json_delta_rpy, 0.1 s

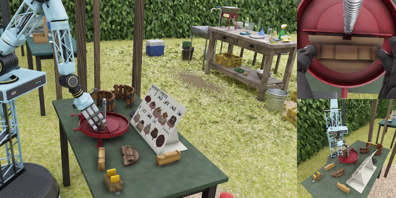R 576 122 126, 34 35 -87, 71 -70 0, 128, tips 0 -77 177, 30 95 176, 0 75 179, -30 108 170. Base. Camera 1347 -1261 909, -28 88 -38, 94 33 6

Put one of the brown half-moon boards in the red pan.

{"arm": {"position": {"x": 3.0, "y": 1.1, "z": -4.9}, "rotation": {"roll": -0.5, "pitch": -0.5, "yaw": -0.5}, "grip": 0.74}}
